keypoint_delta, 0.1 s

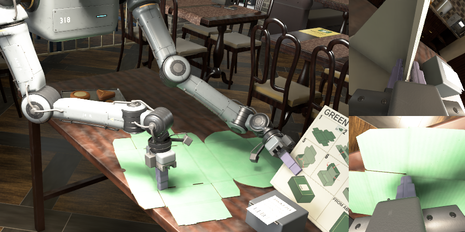R 31 749 1092, 13 99 -6, -53 13 84, 0. L 446 685 1130, 46 29 -84, -69 -47 -54, 19. Base. Camera 1545, 4 43 90, 100 -9 0

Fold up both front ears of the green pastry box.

R488524498490503502490502503 L501500497534514523506495506 B500500500
